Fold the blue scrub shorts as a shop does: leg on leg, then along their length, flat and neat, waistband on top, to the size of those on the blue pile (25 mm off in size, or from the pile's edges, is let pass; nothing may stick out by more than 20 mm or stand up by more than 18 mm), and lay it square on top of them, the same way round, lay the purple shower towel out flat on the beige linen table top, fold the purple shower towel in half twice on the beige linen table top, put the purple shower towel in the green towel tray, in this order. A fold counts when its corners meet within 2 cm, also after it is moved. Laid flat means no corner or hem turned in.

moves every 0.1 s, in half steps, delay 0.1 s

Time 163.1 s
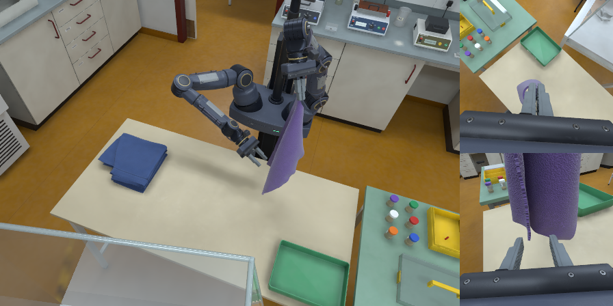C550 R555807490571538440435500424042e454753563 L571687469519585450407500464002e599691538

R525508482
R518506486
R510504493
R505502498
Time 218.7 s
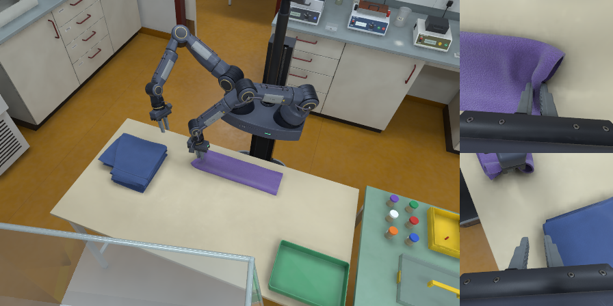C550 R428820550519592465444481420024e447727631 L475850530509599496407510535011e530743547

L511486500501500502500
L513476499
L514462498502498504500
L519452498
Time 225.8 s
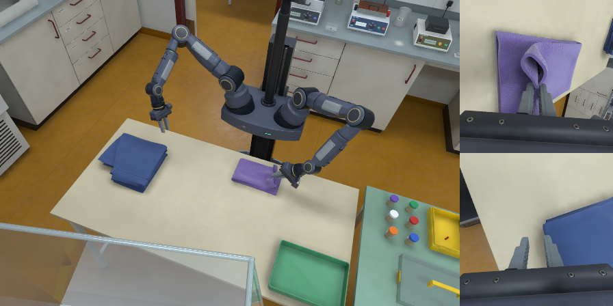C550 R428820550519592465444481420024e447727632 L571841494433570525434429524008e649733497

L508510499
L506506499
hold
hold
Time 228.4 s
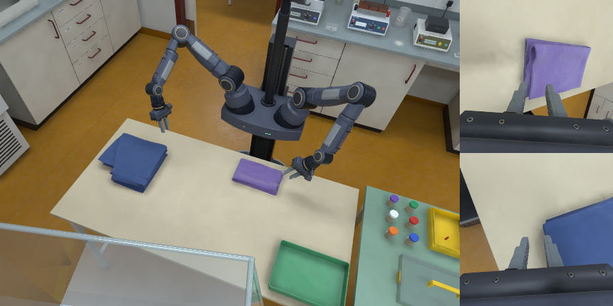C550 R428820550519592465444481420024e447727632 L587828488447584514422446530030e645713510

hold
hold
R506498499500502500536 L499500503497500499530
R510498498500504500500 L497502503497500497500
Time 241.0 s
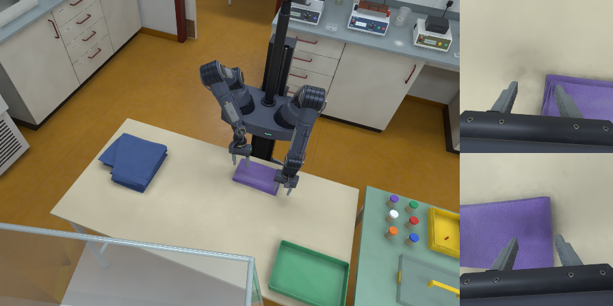C550 R530839509510596474408519535060e491713538 L580844474491599492406495535060e593712502

L496480530498500510500
L492486541497500512500
L491492548495498513500
L489494551495498513500
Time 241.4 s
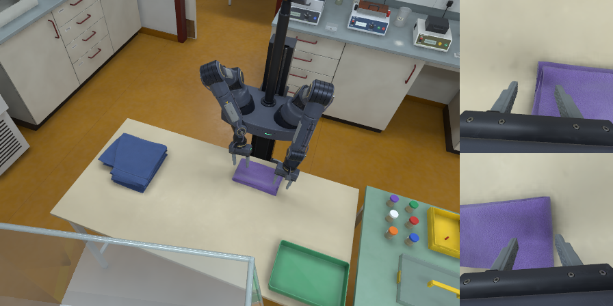C550 R530839509510596474408519534060e490713538 L579840481484598489407488535060e600707505

L490496548499500512500
L491496539497500508500
L493498529498500505500
L495498519
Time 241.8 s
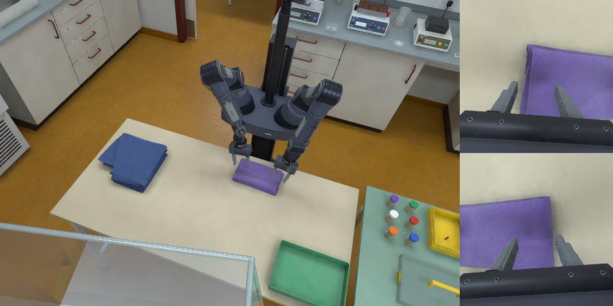C550 R530839509510596474408519535060e490713538 L577839490477596487408483535060e608706505

L498500510501500502500
hold
hold
hold
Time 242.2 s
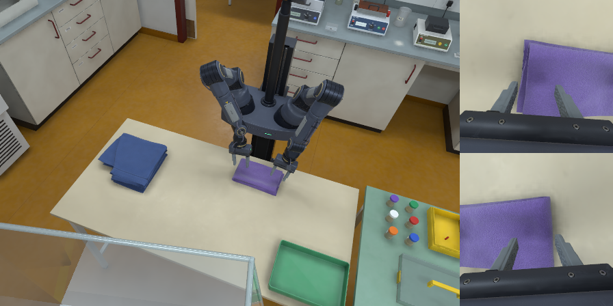C550 R530839509510596474408519535060e491713538 L577839492476596487408481534060e610707504

R501502502 L501502502
R501506502 L501506502
R499514503501500502500 L500512500499500498500
R499518503502500504500 L498516501498500496500
R500522500502500504500 L501520502498500496500
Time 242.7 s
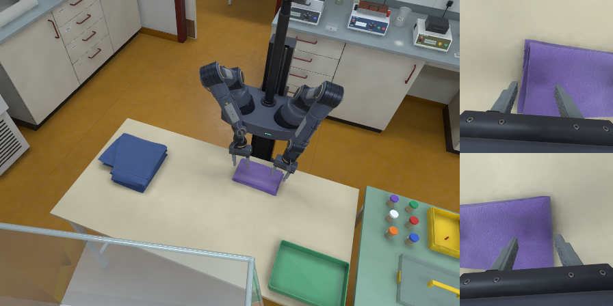C550 R530840509510596474408518535060e490714536 L577841492476596487408482534060e609708503

R501526502500500504500 L501524502497500497500
R501524502500500504500 L500524500497500497500
R499520503 L500518500498500496500
R499514503501500502500 L501512502
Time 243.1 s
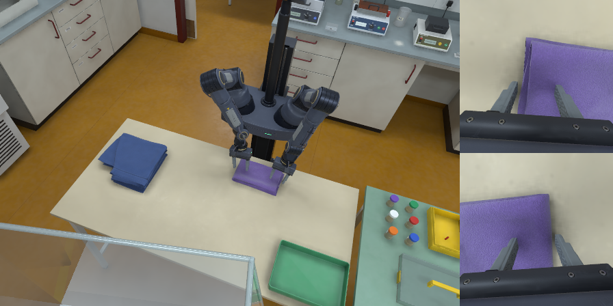C550 R530846509507597475407515535060e491720532 L577846492479597485408485535060e605713499

R499508503 L501506502
R501504502 L501502502
hold
hold
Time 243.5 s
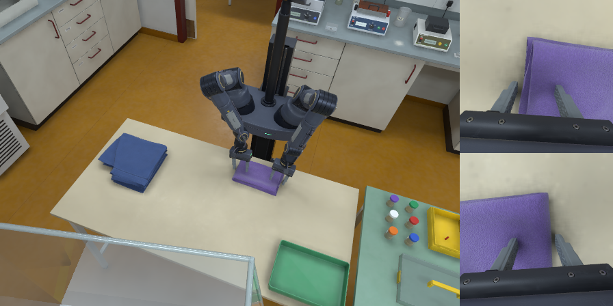C550 R530848509506597476407514535060e491722531 L577848491479597485407486535060e604714498

hold
R500500500 L499502503
R500504500 L499504503
R501506502 L500504500
R500504500 L500504500
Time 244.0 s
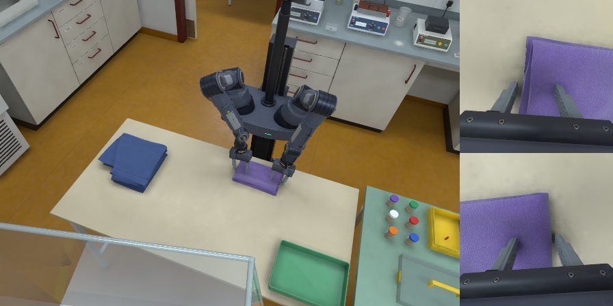C550 R530849509506597476407514535060e491723530 L577849492480597485407486535060e604715497

R500504500 L498504501
R501504502
R501504502
R501504502500500500495 L500502500499498498495
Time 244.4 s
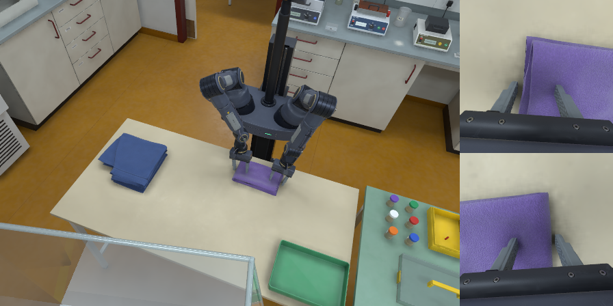C550 R530850509506597475407514535060e491724530 L576849491479597485407486535060e604716497

hold
L500502500
R500504500 L500504500
R496506502501500502497 L500504500500500500497
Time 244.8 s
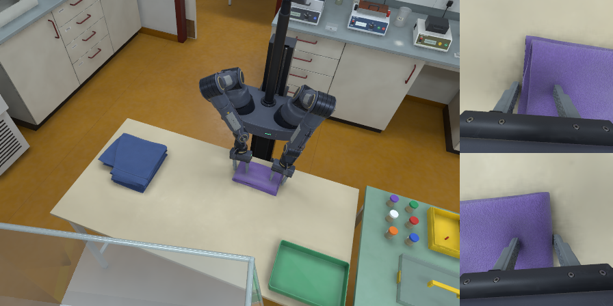C550 R530850509507597475407515535055e490724530 L576850491480597485407486534056e603716497

hold
R496504502501500502496 L502502499499500498496
R498506501 L500504500
R498506501502500504494 L498504501499500498494
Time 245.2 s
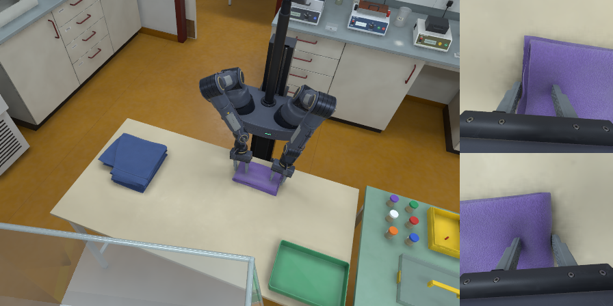C550 R531850508507597475407516534050e490724529 L576850492479597486407485535050e603716497

R503504501 L496504502
R501506502500502504493 L498504501499500498494
R502506499 L496504502
R500506500501500502494 L498504501499498498493
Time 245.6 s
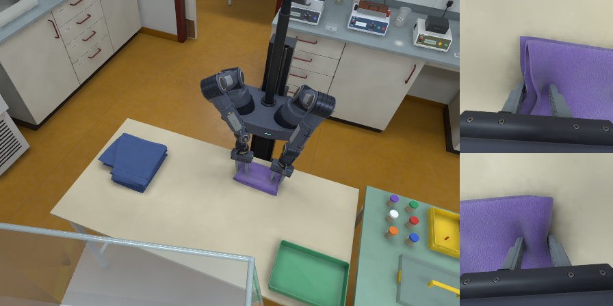C550 R532850508507597475407515534039e491724529 L575850492479597486407485535039e603716497

R501506502 L496504502
R499506503502500504494 L498506501497500497494
R503506501 L498504501
R500506500502502504493 L499504503499500498493
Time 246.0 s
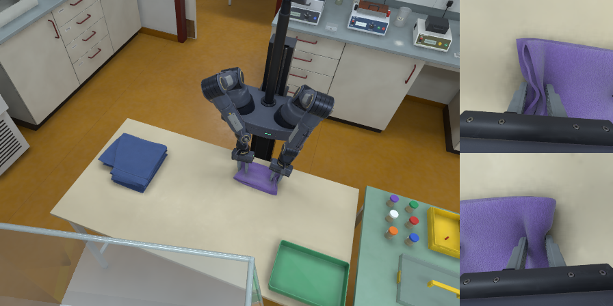C550 R533850507507597475407515534028e492724529 L573850492479597485407485535029e601716497

R503506501 L497506503
R501506502501500502493 L499506503499500498492
R503506501 L497504503
R501506502501500502490 L497506503499500498490
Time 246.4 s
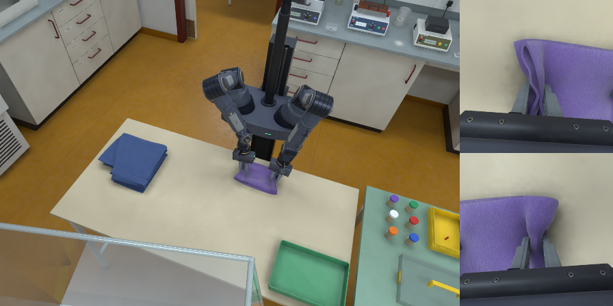C550 R534849507507597476407515534020e493724528 L572849493479597485407485535021e600716497

R501506502501500502490 L497506503499500498490
R499508503501500502492 L499506503501498497491
R499506503501500502492 L501506502501498497492
R499506503501500502492 L501506502499500498493
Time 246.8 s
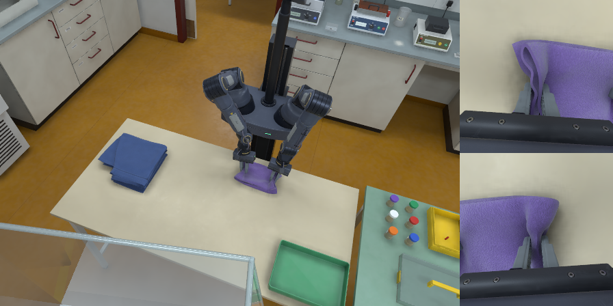C550 R535849507507597476407515534015e494724528 L572849493479597485407485534015e599715498

R499506503501500502492 L502506504499500498493
R497506503501502502493 L503506503502500499492
hold
L503506503
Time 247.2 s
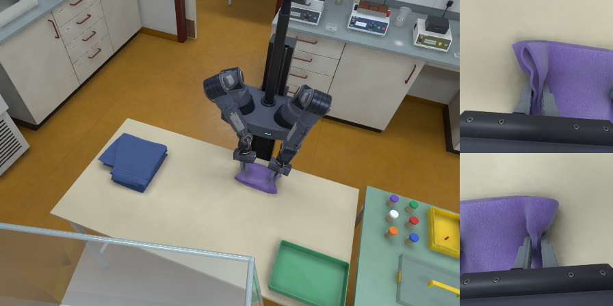C550 R535849507506597475407515534014e495723528 L572849493479597485407485535014e599715498

hold
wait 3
R497504503 L503504501
R496500502 L503500501
R495496502 L503494501
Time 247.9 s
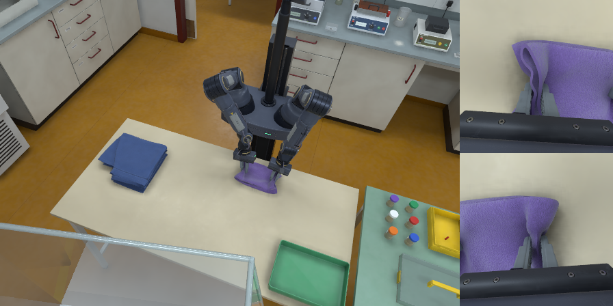C550 R535849507506597476407515534014e495723529 L572848493479597485407485535014e599715498

R495488502 L504488500
R495480502 L504482498
R492474501 L504474498498498496500
R492470501499500503500 L504470498
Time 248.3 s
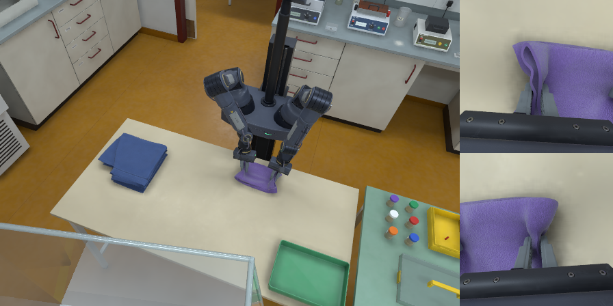C550 R535846507506597476407515534013e495720530 L572846493479597486407485535013e599712500

R492470501 L505470498
R493474503 L505476498
R493480503 L505480496
R493488503 L505486498
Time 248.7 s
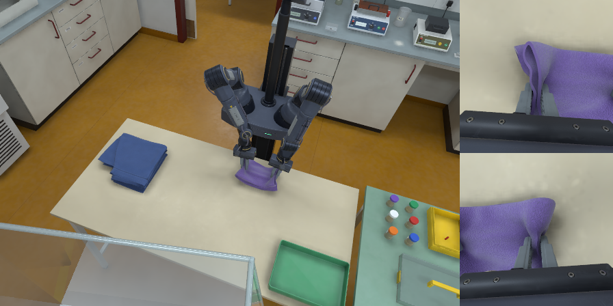C550 R534840506506597475407515534013e495715534 L572840492480597485407486535013e598706506

R493492503 L505492498
R493496503502500504500 L506496499
hold
hold
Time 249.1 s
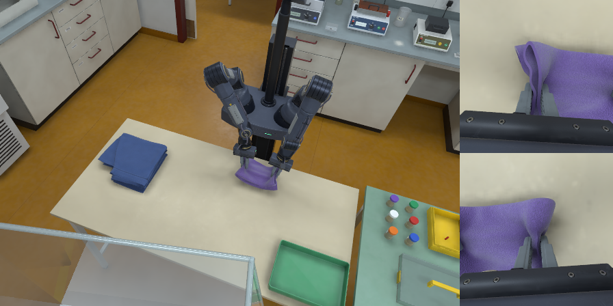C550 R534838506506597475407514534013e495713536 L572838492480597486407486535013e599704508

hold
hold
R493496503 L503496497
R494492501 L502492495
R493486494499502503500 L499484492497498499500
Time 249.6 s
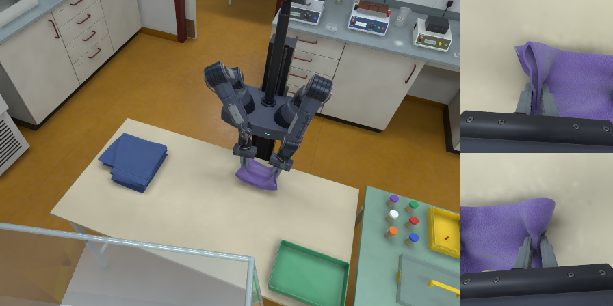C550 R534837506506597476407514534013e495713536 L571837492480597486407486535013e598704508

R493480490497504503500 L496478486496498500500
R493474484 L492474482496498500500
R491470475497502503500 L490470476496498500500
R488466468495502502500 L485466467494500501500
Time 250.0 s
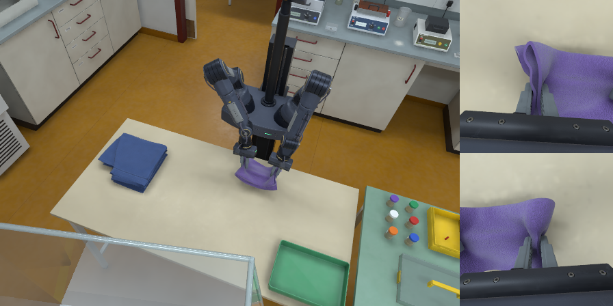C550 R534833502504597474407513535013e494711538 L570833489480597483407487534013e597701512

R486464463495502502500 L485464461494500501500
R484466459495502502500 L484466459495498502500
R483468457495500502500 L483468457495498502500
R484474459495500502500 L486472458495500502500
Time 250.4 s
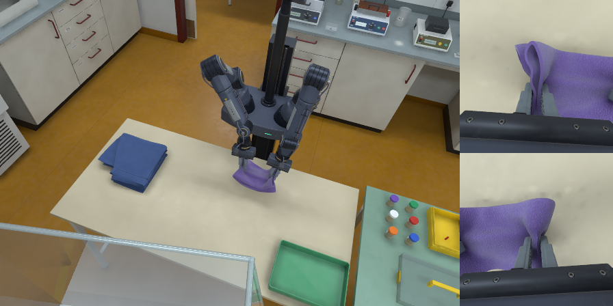C550 R530825493502596470407513535013e491709541 L566826480479596479407487534013e596698517

R483480462495502502500 L487478460494500501500
R486484469 L492484466
R487488475496500502500 L493488475496498502500
R488492483 L496492482
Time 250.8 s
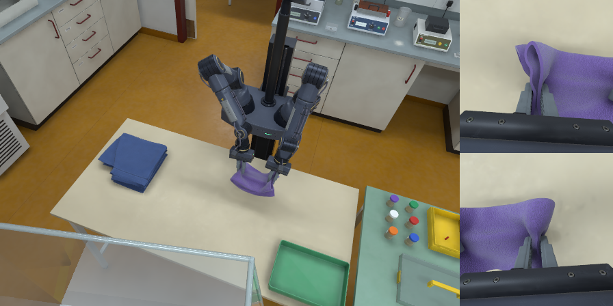C550 R527821485501595468407513535013e489709542 L563821471478595476407487534013e594697519

R492496491 L500496489
L501498497
hold
hold
hold
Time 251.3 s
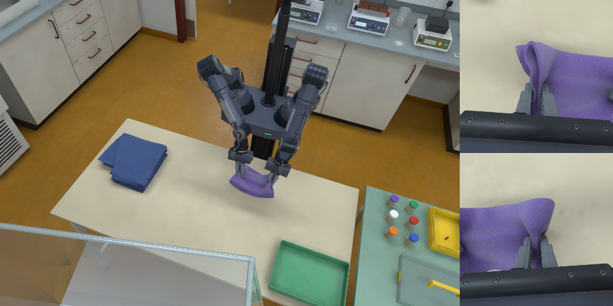C550 R526821483501594467407513535013e488709542 L562821469477594476407487534013e595697518

B501506502
B503519507
L508500499 B504533511
B505544515
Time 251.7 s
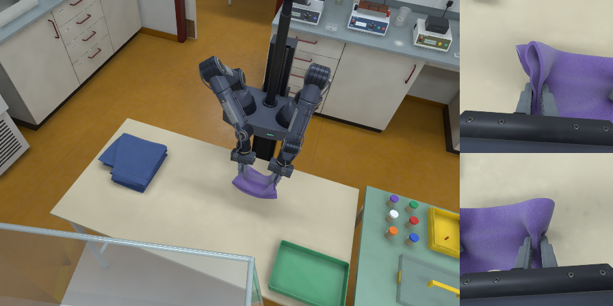C550 R531821480502594467407514534013e491709540 L568820467478594475407487533013e598697517

B507553518
B507557520
B507558520
B507557520
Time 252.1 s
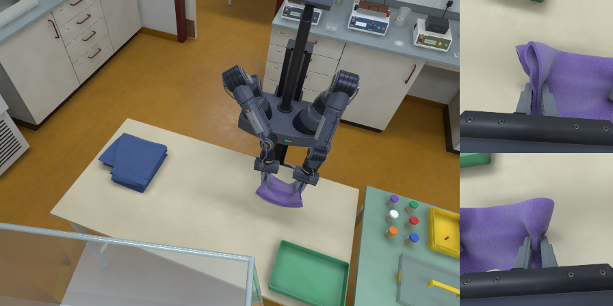C550 R560821467503594467405513529013e515709526 L598821456479594474405487528013e623697508

B506550518
B505543515
B504531511
B503518507
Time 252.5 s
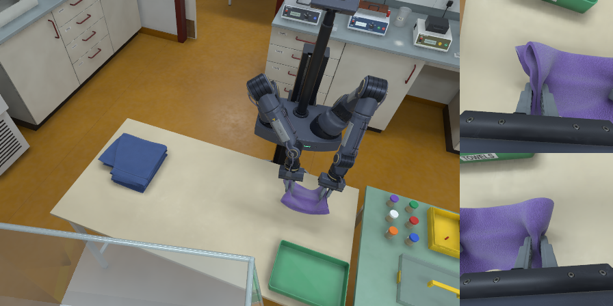C550 R587821458505594467404513524013e539709513 L624821448480594473404486523013e648697502

L499500502
hold
hold
hold
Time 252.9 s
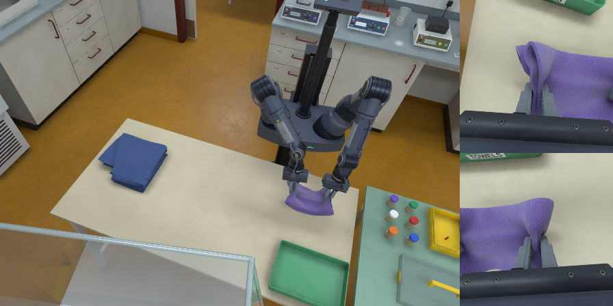C550 R589821457505594467404514523013e544709511 L626820448481594473403487522013e653697500

hold
hold
hold
R499498498500500500500 L499498498500500500500
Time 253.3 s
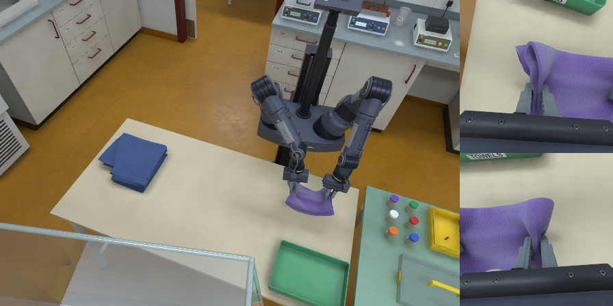C550 R589821457505594467404513523013e544709511 L627821448481594473403486522013e653697500

R498498494 L498498494
R499500488498500501500 L500500487498500501500
R499500482 L500500479
R498500473498502501500 L499500469498500499500
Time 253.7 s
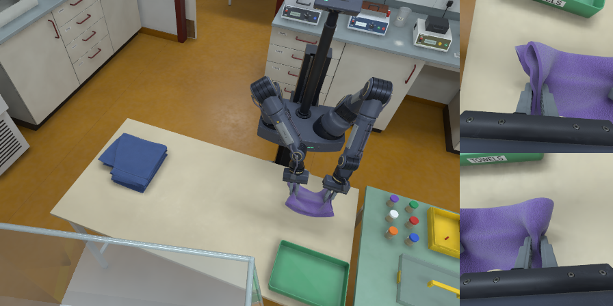C550 R589821454505594467404514524013e544710510 L627821445480594473404486524013e653698499

R496500466496502501500 L497500461498500499500
R493500456496502501500 L497500453496500501500
R493500448496502501500 L496500445496500501500
R493500442494502502500 L494500437496500499500
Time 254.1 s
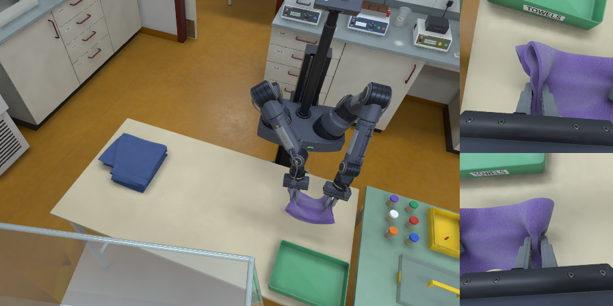C550 R588821445504594465404514525013e544713507 L626821435479593471404486525013e653701496

R493500433494504502500 L492498429494502500500
R492500429494504502500 L493498425494502502500
R493498425492504500500e502540472 L493500419494502502500
R492498423492504500500e504544472 L492500417492502500500
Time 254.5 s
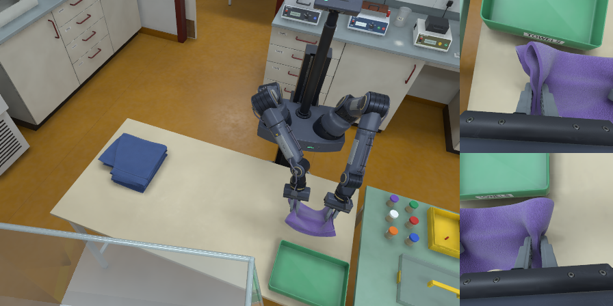C550 R587821430502592462405514527013e545719502 L624821419478592468405487527013e651707489

R492500423494506502500e511546472 L491500419492502500500
R492500423494506502500 L491498419494502500500
R493500425492504502500 L491498421494504500500
R493498425492504500500 L491498421492504500500
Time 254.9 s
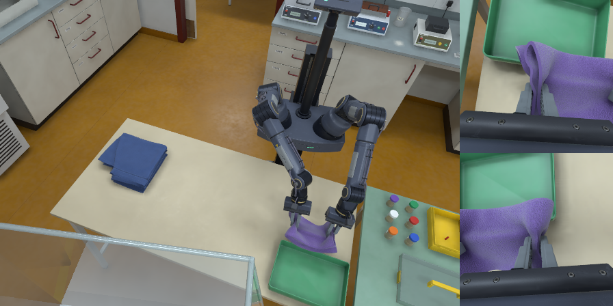C550 R585822412500591458406514530013e547729496 L621821401477591465405488530013e649716481

R493498425494504500500 L493500421492502502500
R493498427494504502500 L492500423494502502500
R494500429492504502500 L493500425494502500500
R494498437492506500500 L493498435494502500500
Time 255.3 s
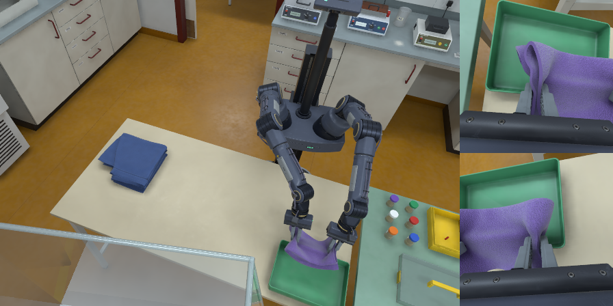C550 R583822396498589454406515532013e552741490 L619822383476589462406488532013e648729474

R496498443 L493498442494504500500
R497498453496504501500 L494498450
R496498459494504502500 L494498458496502501500
R497496468 L497496468
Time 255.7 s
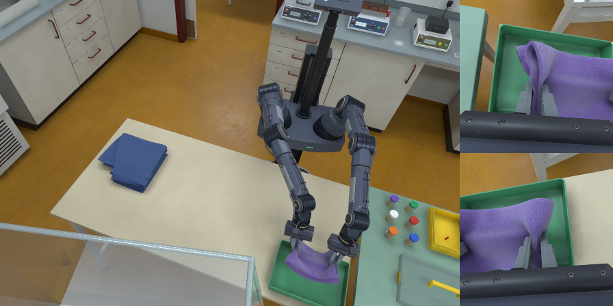C550 R582822383497587451407515534013e561754486 L618822370475588460407489534013e647744468

R496498480 L496496478496502501500
R496500493498502501500 L498498486
R498498499 L498498494
hold
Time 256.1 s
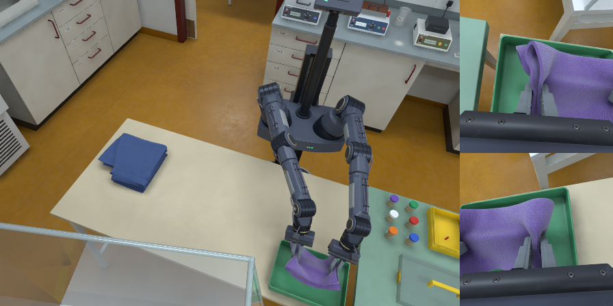C550 R582822379496587450407515534013e571766486 L617822365474587458407489535013e646755466

hold
hold
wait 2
L502496506
hold
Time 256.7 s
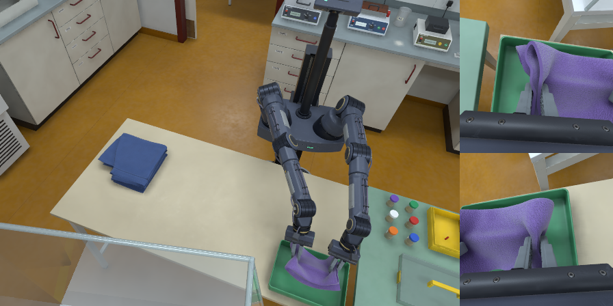C550 R582822378496586450407516534013e573768486 L617822365474587458407489535013e646756466

L500496506
hold
hold
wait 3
R498504507 L499504504
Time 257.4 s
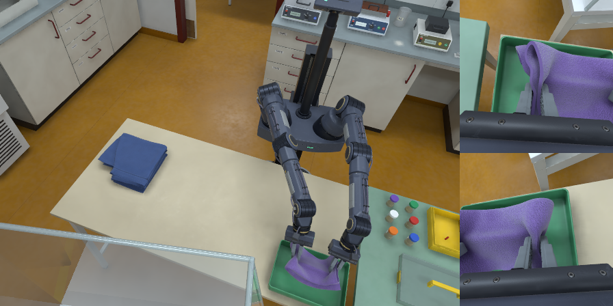C550 R582822378496586450407516534013e573768486 L617822365474587458407489535013e646755466

R498518507e498520501 L499518504e496526499
R498534507e496534499 L501534504e498540499
R497544505e498546501 L501544504e499550498
R497544505e500548500 L501542504e499552498
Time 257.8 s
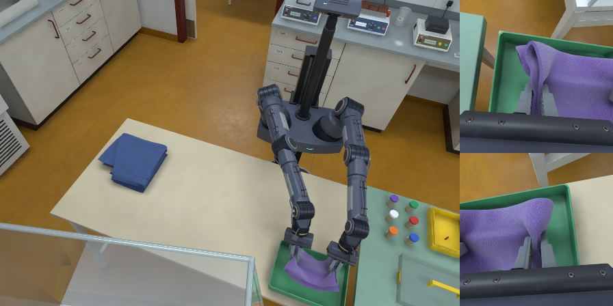C550 R582828378496586450407516534013e573771486 L617828365474587458407489535013e646759466

R498540507500502500500e500546500 L499538504e500550500
R498538507e500544500 L499538504e500550500
R500538506e500544500 L501538504e500548500
R500538506e500544500 L501538504e500548500
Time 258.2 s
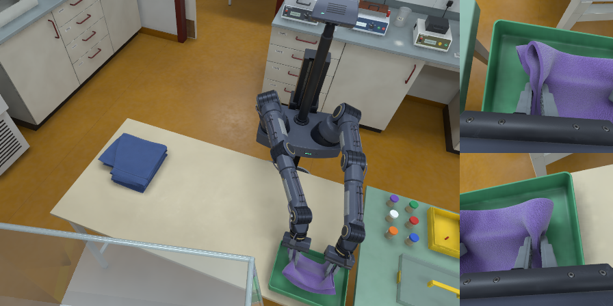C550 R581838378496586450408516535013e573781486 L617838365474587458407489535013e646769466

R498538507e500544500 L499538504e500550500
R497532505e500540500 L499532504e500546500
R497520505e500530500 L501520504e500536500
Re500514500 Le500520500
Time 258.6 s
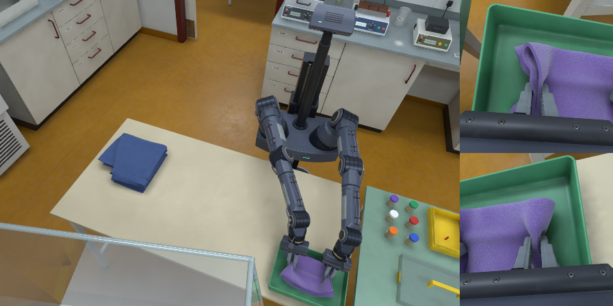C550 R581846378496586450408516535013e573790486 L617845365474587458407489535013e646778466

R500500506
hold
hold
hold
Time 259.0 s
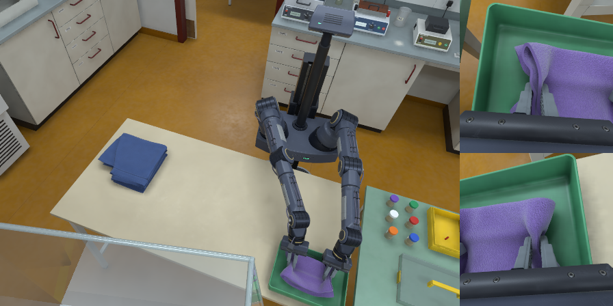C550 R581846378496586450408516535013e573792486 L617845365474587458407489535013e646780466

hold
R499500504500500500510 L499502504499500498510
R497500505500500500507 L499502504499500498508
hold
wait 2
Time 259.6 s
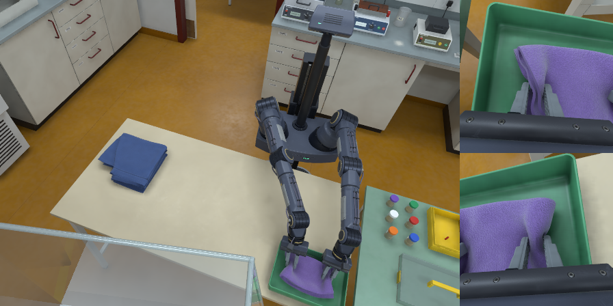C550 R581846378496586450408516535023e573792486 L617846365475587458407490535023e646780466

L499498504500500500497
hold
hold
R500498506500500500507 L499500504498500501509
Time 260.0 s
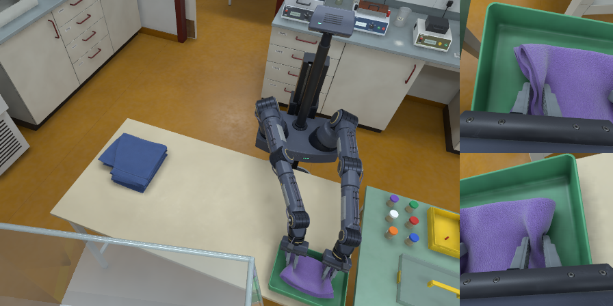C550 R581846378496586450408516535021e573792486 L617846365475587458407490535019e646780466

R498498507e483490499 L501498504
R494498508500500500515 L505498503500500500516
R490498509 L507500502
R490496509500500500507 L507498504500500500507
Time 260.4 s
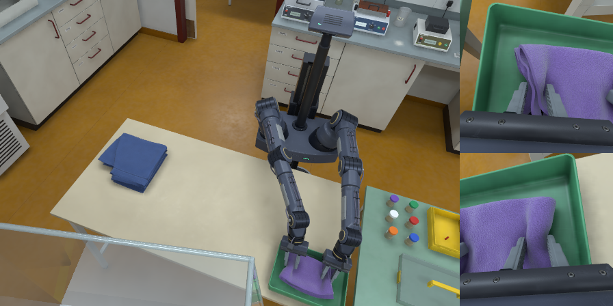C550 R581846379496586450408516535036e570790486 L618846365474587458407489535035e646780466

R492496509 L509496504
R492498509500500500507 L509496502500500500508
R492498509 L507500502
R492496507 L507498502
